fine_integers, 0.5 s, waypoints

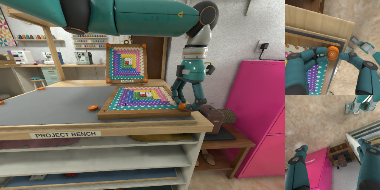R 294 -419 334, 0 0 -100, 0 100 0, 126, tips 0 -75 146, 12 74 147, -12 74 147. L 500 -19 43, 0 0 -100, -86 -51 0, 24, tips 0 22 130, 12 -19 131, -12 -19 131. Base. Head 18 22. Camera 188 28 198, 88 28 -37, 30 -95 0
29413,-41870,33449,17,-31405,51,12610,0,-7490,14558,1152,7366,14673,-1152,7365,14673,50005,-1922,4341,-27275,15537,16,2441,0,2226,12958,1152,-1907,13095,-1152,-1943,13104,0,0,0,3085,3839

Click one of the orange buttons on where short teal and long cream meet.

29430,-41853,33446,19,-31404,50,12610,0,-7487,14560,1152,7360,14675,-1151,7360,14675,49987,-1963,3818,-27276,15546,10,933,0,937,12264,1151,-807,12582,-1152,-843,12661,26,0,0,3079,3838
